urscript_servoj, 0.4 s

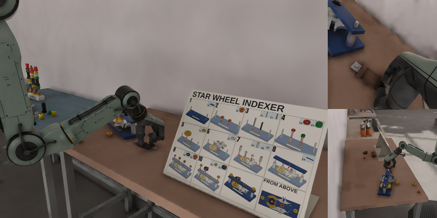R joints 0 -3 117 12 -79 -19, 535 58 11, 0 0 -100, 94 34 0, 6, tips 22 36 130, 24 71 131, 8 52 90, -13 48 80. Torso joints 677. Base. Camera 107 -821 442, 47 84 -27, 87 -49 -1
servoj([0.0059, -0.0440, 2.0444, 0.2115, -1.3873, -0.3250])
rq_move(241)
set_thumb([0.022, 0.036, 0.130])
set_index([0.024, 0.071, 0.131])
set_middle([0.008, 0.052, 0.090])
set_ring([-0.013, 0.048, 0.080])
set_torso([0.677])
set_base([0.000, 0.000, 0.0000])

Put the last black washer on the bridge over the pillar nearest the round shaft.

servoj([0.0059, -0.0444, 2.0427, 0.2114, -1.3857, -0.3253])
rq_move(255)
set_thumb([0.023, 0.041, 0.127])
set_index([0.025, 0.066, 0.129])
set_middle([0.008, 0.052, 0.083])
set_ring([-0.013, 0.048, 0.074])
